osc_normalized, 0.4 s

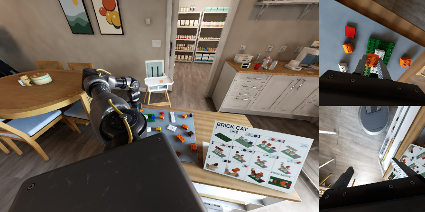R 364 -129 370, 0 0 -100, 0 100 0, 110. L 164 737 78, 0 -1 -100, 35 94 -1, 31. Base. Head 67 39. Camera 83 80 689, 30 72 -63, 92 -39 0

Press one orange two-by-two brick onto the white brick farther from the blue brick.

[0.000, 0.000, 0.000, 0.000, 0.000, 0.000, -1.00, 0.028, 0.114, -0.075, 0.008, 0.008, 0.018, 1.00, 0.000, 0.000, 0.000, 0.000, 0.000]
